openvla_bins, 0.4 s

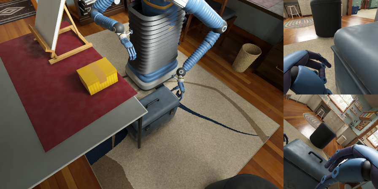R -81 -301 1304, 16 76 63, 48 50 -72, 44, tips 15 12 144, 23 71 142, 6 71 142, -11 72 137. L 298 22 1506, -52 75 42, -59 -67 46, 71, tips 15 18 141, 15 -101 142, -1 -35 80, -12 -32 71. Camera 1462, 3 -58 -81

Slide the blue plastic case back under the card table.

106 87 137 124 137 131 95 128 128 128 128 128 128 128 128 128 128 128 128 128 128 128 128 128 128 157 128 128 128 128 128 128 128 128 128 128 128 128
